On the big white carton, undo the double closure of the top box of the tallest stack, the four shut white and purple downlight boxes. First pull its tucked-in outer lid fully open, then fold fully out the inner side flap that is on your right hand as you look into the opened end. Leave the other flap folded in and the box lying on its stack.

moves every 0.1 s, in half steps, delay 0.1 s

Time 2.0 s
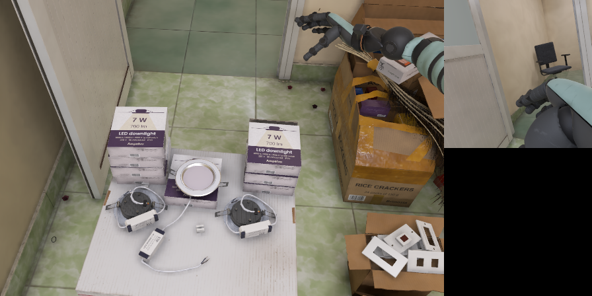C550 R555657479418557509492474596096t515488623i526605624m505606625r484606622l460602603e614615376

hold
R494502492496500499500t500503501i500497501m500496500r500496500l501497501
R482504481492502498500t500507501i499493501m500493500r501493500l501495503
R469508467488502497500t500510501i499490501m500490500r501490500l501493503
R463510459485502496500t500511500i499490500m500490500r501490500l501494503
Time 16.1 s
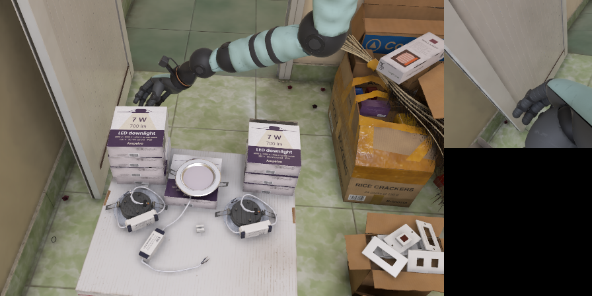C550 R444703458439562451464534587060t515509625i524584626m505584625r486584622l464585610e549619430

R494506498t500492500i501508500m500508500r499508500l499505499
Rl499503499
hold
hold
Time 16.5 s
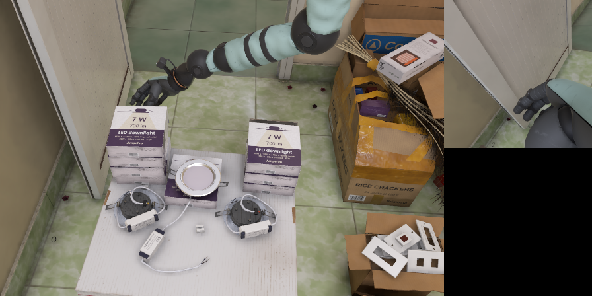C550 R443703457439561449463535586075t515502625i525592626m505592625r485592622l463590609e548619431

hold
R494498509496498499500t500497500i500503500m500504500r500503500l499503499
R489494520492496500500i500502500m500503500
R482486520490492499500t500495500i500505500m500505500r500505500l499504498
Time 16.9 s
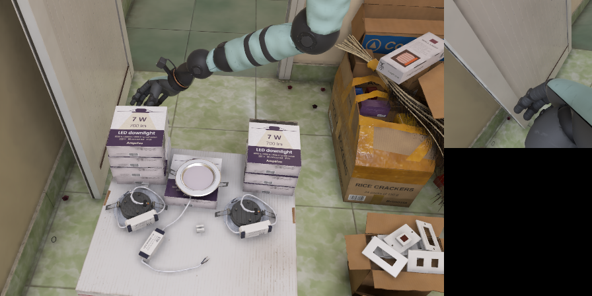C550 R443703458440561448463536585078t515500625i525593626m505593625r485593622l462592608e547619432

R483484510490490499500t500498500i500502500m500502500r500502500l500502499
R482488499490490499500t500496500i500505500m500504500r500505500l499504498
R479494494490490499500t500498500i500502500m500502500r500503500l499504498
R480498491494494500500t500495499i500505499m500505500r500505500l499506497
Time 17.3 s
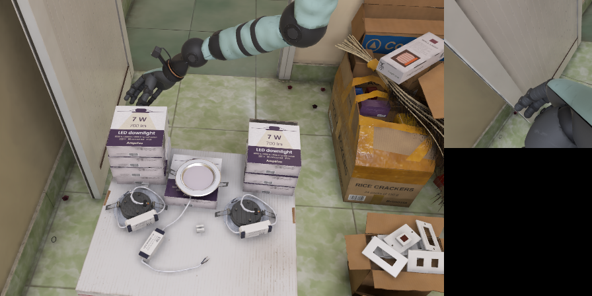C550 R439700460444556439457543579090t515495625i525599626m505599625r485599622l462595607e540618438

R483500487496496501500t501494499i501506499m500507500r499507500l499507497
R487500480
R486500482t500497499
R490500483
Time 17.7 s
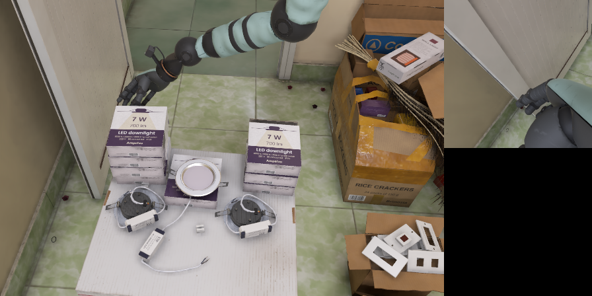C550 R435700457446554436454545577096t515489623i526605624m505605625r484606622l461601604e538617439

R493500488
R491500494
R492500500
R492500506
